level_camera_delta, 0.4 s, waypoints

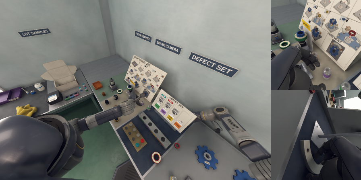R 380 679 326, -19 83 53, -94 0 -34, 23, tips 15 20 124, 15 73 125, 6 43 74, -10 40 66, -21 39 60. L 32 582 416, 52 83 21, 37 0 -93, 39, tips 15 -20 124, 24 -74 125, 6 -74 125, -10 -40 66, -21 -39 60. Base. Camera 1576, 0 73 68, 100 0 0

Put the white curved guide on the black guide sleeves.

R500504500500501500494t500505500i500496500m500500499r500500500l500500499 L500500501500500500499t500500500i500500500r500500500l500499499 B500500500
